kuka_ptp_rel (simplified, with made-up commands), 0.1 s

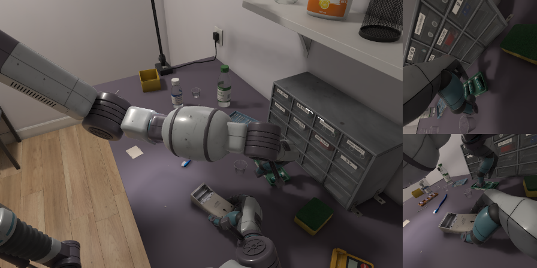R joints 28 29 -28 84 90 -58 -10, 591 -73 17, -39 68 -62, 87 50 0, 37, tips 23 18 153, 23 96 155, 9 56 78. L joints 49 0 -43 69 -15 -86 42, 787 3 46, -7 36 -93, -98 -18 0, 30, tips 24 -23 135, 24 -93 137, 9 -54 93. Torso joints 547. Camera 413 -498 703, 21 73 -65, 95 -31 -3

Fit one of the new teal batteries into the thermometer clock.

R: PTP_REL {A1 -0.07, A2 -0.02, A3 -0.06, A4 0.01, A5 -0.07, A6 0.05, A7 0.04}
R: GRIP(21.8)
L: PTP_REL {A1 2.03, A2 -0.89, A3 -2.49, A4 -3.41, A5 0.13, A6 -1.25, A7 0.70}
L: GRIP(30.7)
